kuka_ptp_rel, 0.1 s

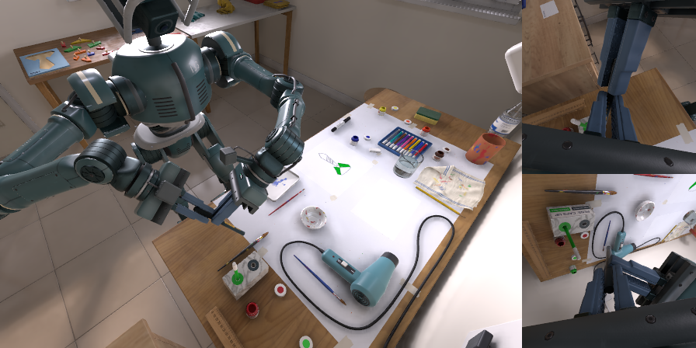R joints 82 62 -64 115 -94 63 -143, 509 -175 243, 53 49 -69, -39 86 31, 12. L joints 88 1 -73 54 118 -71 103, 523 -154 228, -17 -74 -65, -84 46 -30, 9. Torso joints 268. Base. Camera 788 -262 674, -50 44 -75, 66 75 0

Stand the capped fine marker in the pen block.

R: GRIP(0.5)
L: PTP_REL {A1 0.02, A2 0.05, A3 -0.01, A4 0.06, A5 -0.01, A6 -0.05, A7 0.01}
L: GRIP(30.5)
